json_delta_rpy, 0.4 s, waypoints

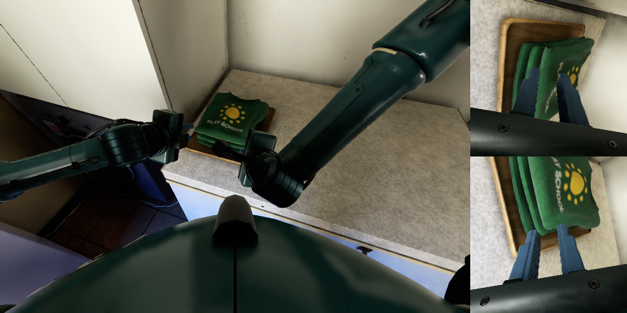R 428 -26 995, 82 17 -55, 57 -21 79, 22. L 480 127 993, 75 -26 -60, 57 -21 80, 22. Base. Head 0 52. Camera 105 0 1366, 62 0 -79, 0 -100 0

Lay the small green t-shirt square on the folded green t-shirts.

{"right": {"position": {"x": -20.0, "y": -40.0, "z": 30.0}, "rotation": {"roll": 1.6, "pitch": 5.7, "yaw": -7.0}}, "left": {"position": {"x": -5.0, "y": 15.0, "z": 30.0}, "rotation": {"roll": 1.6, "pitch": 5.1, "yaw": -4.6}}, "base": {"forward": -0.1, "left": -0.3, "turn_left": 0.0}}
